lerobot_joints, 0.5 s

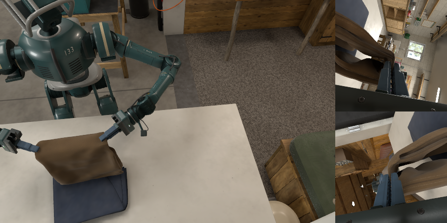R joints 75 71 -79 121 -58 18 51, 476 -126 240, 47 84 -25, -13 -22 -97, 4. L joints 52 60 -50 108 -53 36 38, 503 125 242, 36 -91 -20, 7 -18 98, 4. Torso joints 350. Base. Camera 1024 226 1086, -55 17 -82, 29 96 0
{"right_j1.pos": 74.9, "right_j2.pos": 70.9, "right_j3.pos": -79.2, "right_j4.pos": 120.7, "right_j5.pos": -58.2, "right_j6.pos": 18.1, "right_j7.pos": 51.3, "right_grip.pos": 3, "left_j1.pos": 52.0, "left_j2.pos": 60.3, "left_j3.pos": -50.2, "left_j4.pos": 108.4, "left_j5.pos": -53.1, "left_j6.pos": 35.6, "left_j7.pos": 37.6, "left_grip.pos": 3, "t1.pos": 350.3, "forward.pos": 0.0, "left.pos": 0.0, "turn_left.pos": 0.0}

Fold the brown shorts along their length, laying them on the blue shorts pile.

{"right_j1.pos": 76.8, "right_j2.pos": 70.3, "right_j3.pos": -79.5, "right_j4.pos": 119.3, "right_j5.pos": -56.3, "right_j6.pos": 22.0, "right_j7.pos": 55.8, "right_grip.pos": 0, "left_j1.pos": 55.8, "left_j2.pos": 60.8, "left_j3.pos": -52.8, "left_j4.pos": 108.0, "left_j5.pos": -54.2, "left_j6.pos": 37.5, "left_j7.pos": 45.4, "left_grip.pos": 0, "t1.pos": 350.4, "forward.pos": 0.0, "left.pos": 0.1, "turn_left.pos": 0.0}
